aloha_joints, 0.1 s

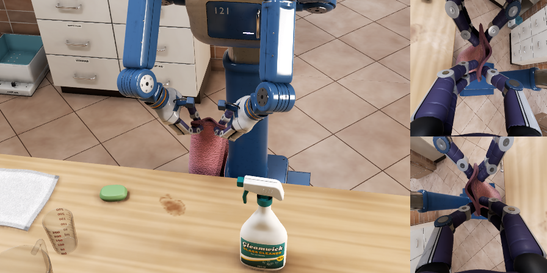R joints 138 -10 99 41 -68 -14, 465 -62 153, -38 47 -80, 90 0 -43, 3, tips 0 -12 147, 12 8 148, -12 7 148. L joints 137 -15 100 55 -69 -20, 464 10 151, -34 -59 -73, -90 0 43, 2, tips 0 12 146, 12 -8 148, -12 -6 147. Torso joints 777. Camera 1586 227 1113, -73 -17 -66, -19 98 -5
[2.390, -0.258, 1.743, 0.965, -1.202, -0.344, 0.02, 0.000, 0.012, 0.146, 0.012, -0.008, 0.148, -0.012, -0.006, 0.147, 2.409, -0.174, 1.720, 0.721, -1.185, -0.248, 0.02, 0.000, -0.012, 0.147, 0.012, 0.008, 0.148, -0.012, 0.007, 0.148, 0.777]

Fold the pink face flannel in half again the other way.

[2.366, -0.258, 1.750, 0.977, -1.168, -0.374, 0.00, 0.000, 0.002, 0.142, 0.012, 0.001, 0.145, -0.012, 0.001, 0.144, 2.388, -0.176, 1.729, 0.734, -1.147, -0.273, 0.00, 0.000, -0.003, 0.143, 0.012, 0.001, 0.145, -0.012, 0.000, 0.145, 0.778]
